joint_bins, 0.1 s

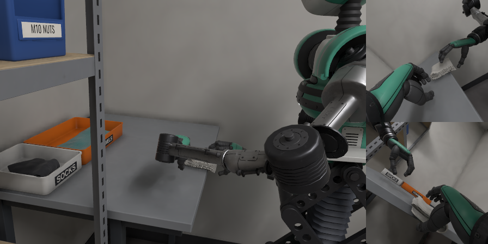R joints -7 32 -60 108 -96 -63 108, 358 -57 19, 84 3 -55, 55 3 84, 76, tips 15 1 124, 21 92 125, 4 92 125, -13 93 121, -27 93 108. L joints 47 50 -63 89 131 -52 -87, 451 84 71, 3 -50 -87, -3 87 -50, 25, tips 15 -27 124, 21 -67 125, 4 -67 125, -13 -68 121, -28 -70 110. Torso joints 308. Base. Camera 279 942 470, 20 -94 -29, -97 -22 5

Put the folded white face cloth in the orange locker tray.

131 126 129 124 129 130 129 201 128 128 128 128 128 128 128 128 128 128 128 128 128 128 128 128 128 128 128 128 128 128 68 128 128 128 128 128 128 128 128 128 128 128 128 128 128 128 128 128 128 128
